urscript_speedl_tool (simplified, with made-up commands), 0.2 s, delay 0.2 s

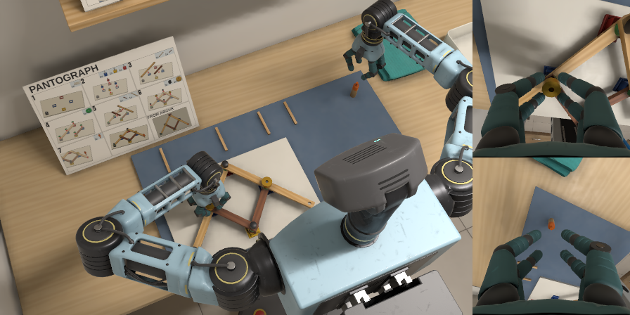R 351 1265 903, 0 100 -1, 73 -1 -69, 28, tips 19 -22 131, 19 23 131, -19 23 131, -19 -23 131. L -85 1342 514, 0 100 0, 85 0 53, 19, tips 18 17 131, 19 -17 131, -19 -18 131, -19 18 131. Base. Camera 2242, -1 90 44, 100 1 0

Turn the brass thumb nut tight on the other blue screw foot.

right: speedl(in_tool([0.000, 0.000, 0.000, 0.00, 0.00, 0.00]), a=5)
right: rq_move(190)
right: set_thumb([0.000, 0.000, 0.000])
right: set_index([0.000, 0.000, 0.000])
right: set_middle([0.000, 0.000, 0.000])
right: set_ring([0.000, 0.000, 0.000])
left: speedl(in_tool([0.002, -0.001, 0.001, 0.00, 0.00, -2.06]), a=5)
left: rq_move(213)
left: set_thumb([0.000, 0.000, 0.000])
left: set_index([0.000, 0.000, 0.000])
left: set_middle([0.000, 0.000, 0.000])
left: set_ring([0.000, 0.000, 0.000])
set_base([0.000, 0.000, 0.00])
